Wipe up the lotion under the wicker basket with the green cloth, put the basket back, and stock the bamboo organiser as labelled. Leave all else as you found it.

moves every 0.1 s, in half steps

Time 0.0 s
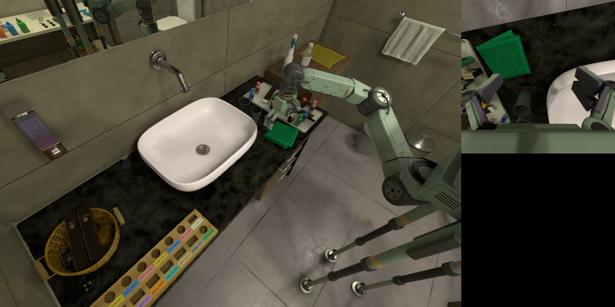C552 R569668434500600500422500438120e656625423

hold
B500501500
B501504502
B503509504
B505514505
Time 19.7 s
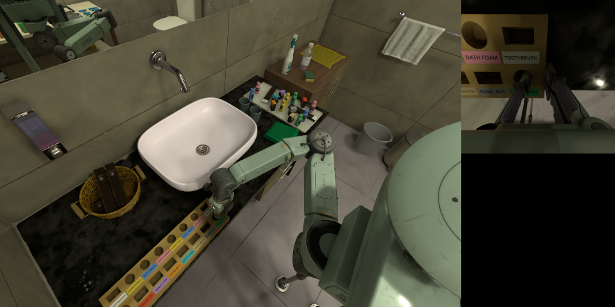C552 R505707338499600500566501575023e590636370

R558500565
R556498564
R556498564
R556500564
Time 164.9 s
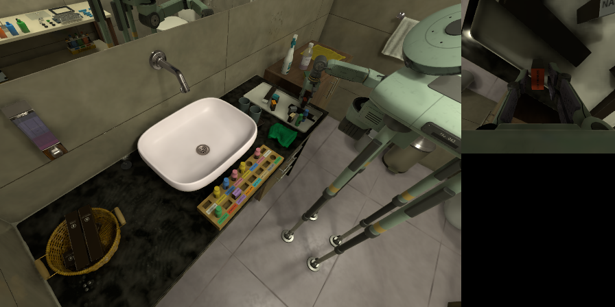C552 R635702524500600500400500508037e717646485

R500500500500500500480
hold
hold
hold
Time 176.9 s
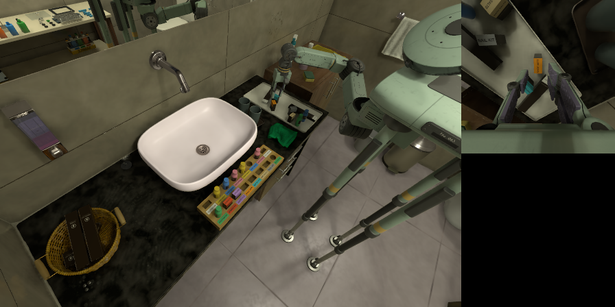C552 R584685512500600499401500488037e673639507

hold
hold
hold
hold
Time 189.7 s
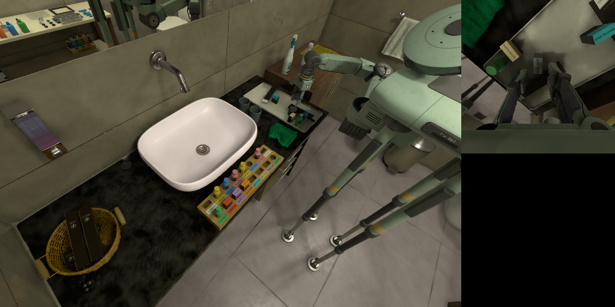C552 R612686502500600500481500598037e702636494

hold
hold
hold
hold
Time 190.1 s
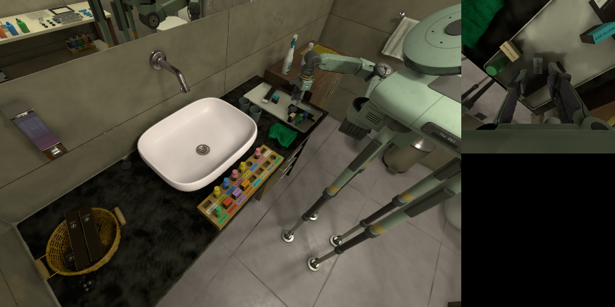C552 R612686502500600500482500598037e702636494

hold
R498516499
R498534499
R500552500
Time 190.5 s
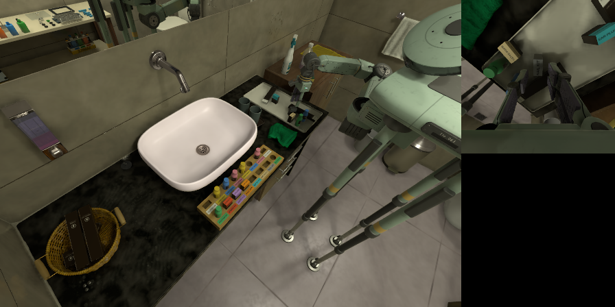C552 R612690502501600500482500598037e702637495

R500560500
R500554500
R500542500
R500520500
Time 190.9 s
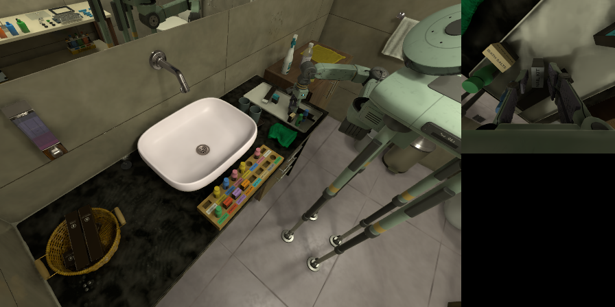C552 R612700502500600500482500598037e702642496

R500506500
hold
hold
R500498500500500500480
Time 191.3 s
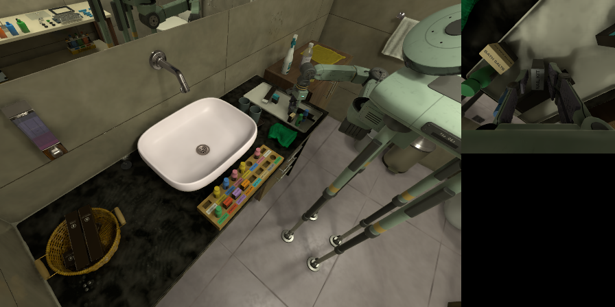C552 R612702502500600500482500598037e702643496

hold
R500500500
hold
hold
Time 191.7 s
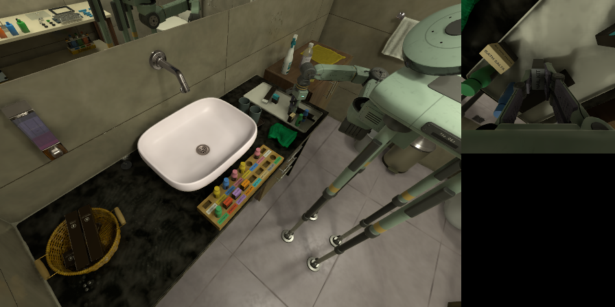C552 R612702502500600500482500598021e702643496

hold
hold
hold
R500482500
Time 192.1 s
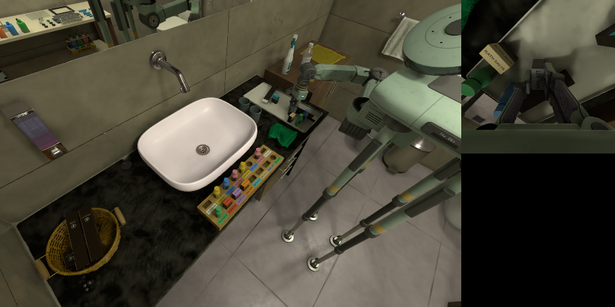C552 R612702502500600500482500598020e702643496

R497462496
R490434489
R477414474
R458420452502492501500
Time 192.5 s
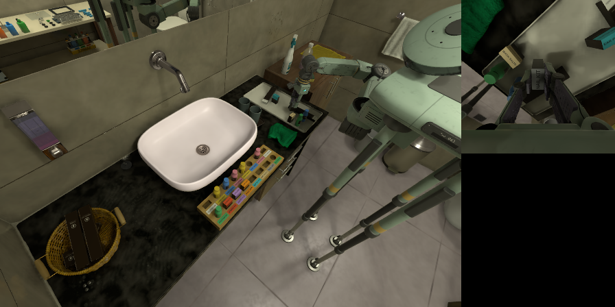C552 R610688499500600500482500598020e700636496

R445440434504482500500
R432464420506478501500
R429482416504480500500
R431492411504482500500
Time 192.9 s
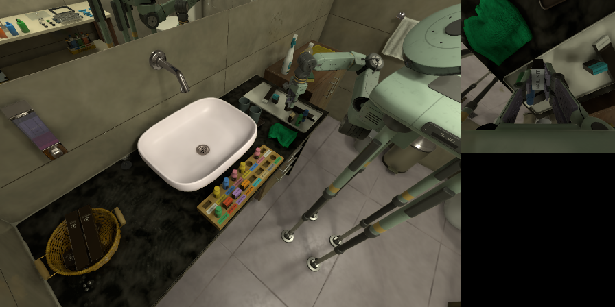C552 R598680485500600504470496595020e684626500

R436496406504482502500
R441498404504482502500e396492520
R445498399504482500500e382506520
R448498398504482500500e380490506
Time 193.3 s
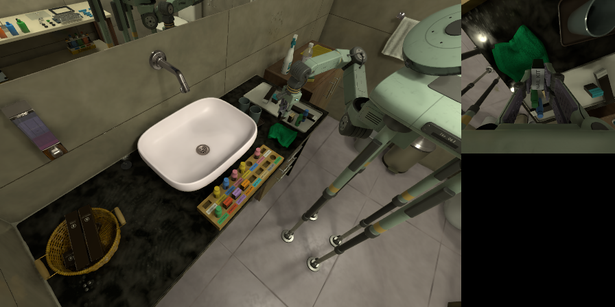C552 R583679462499600508456492589020e661623504

R453496398504480500500e378490496
R457496394504480500500e369500487
R460498393504480500500e372490471
R461498395505482498500e374492463
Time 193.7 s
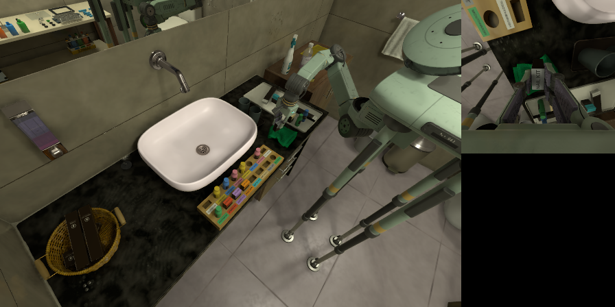C552 R574678439499599513443489582020e633620501

R464496393504482500500e369506454
R465502391504480500500
R464506393505480498500
R466514398505480498500e392506425
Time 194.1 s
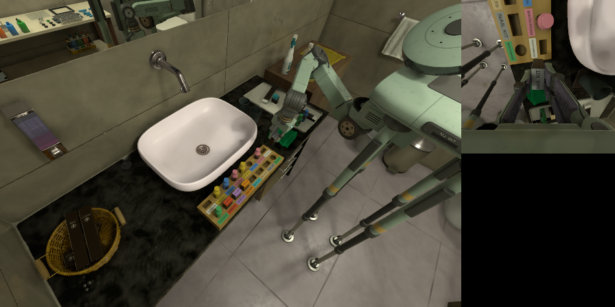C552 R566678416498599517432486572020e606618487

R470524409503480499500e399536433
R476542425e422534444
R481552442500496500500e446524455
R489552466
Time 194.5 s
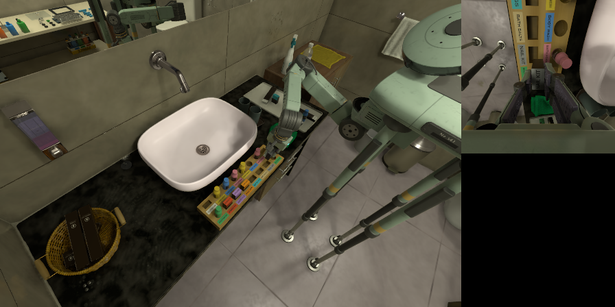C552 R561685401498598519426486566020e589624474

R496542489
R500524500
R500508500
hold
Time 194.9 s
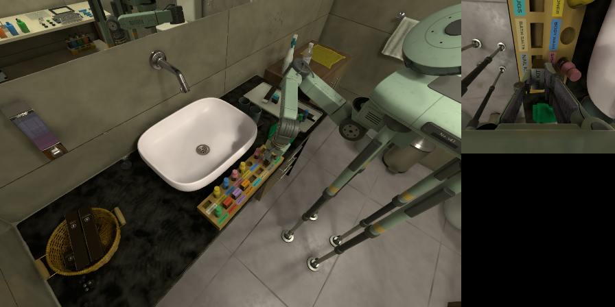C552 R560692398497598518426486565020e587626473

hold
hold
hold
hold
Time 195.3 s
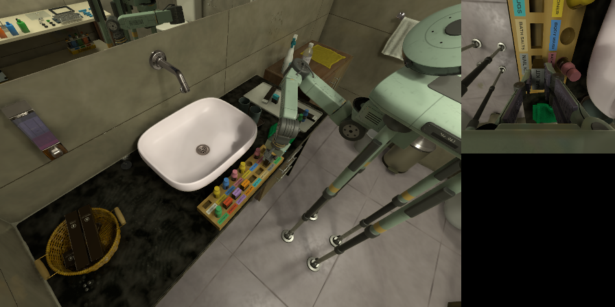C552 R560692398497598518426486565020e587626473

R500508500
R500514500
R500514496501500503500
R499508493
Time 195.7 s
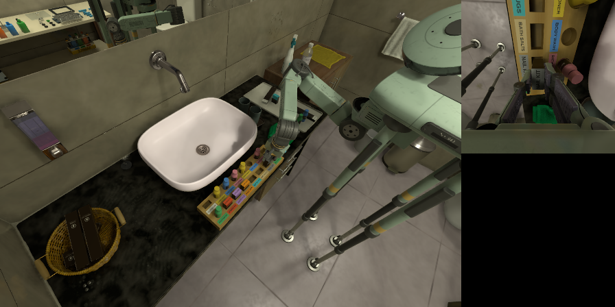C552 R560694398497598519426485565020e586627473

R501504494500500500500
R499504497498500499500
R498508504490500498500
R498512510479500497500
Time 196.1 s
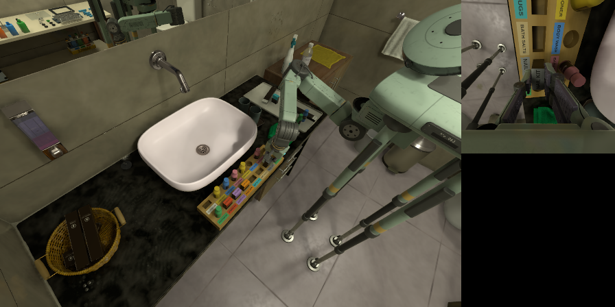C552 R560695397497599516426487566021e587629474

R498514514476500495500
R499516513478500496500
R499518506486500498500
R499518502
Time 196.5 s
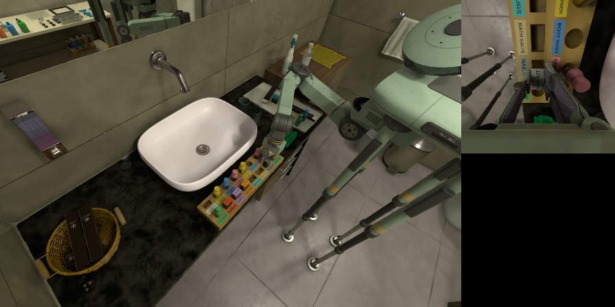C552 R560699399500600501426499567020e592636483

R500510500
hold
hold
R500500500500500500516
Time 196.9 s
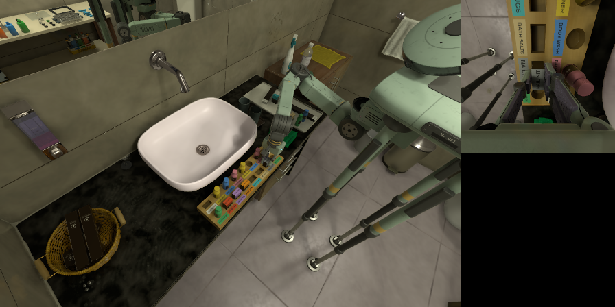C552 R560700399500600500426499567020e592637484

hold
hold
hold
hold
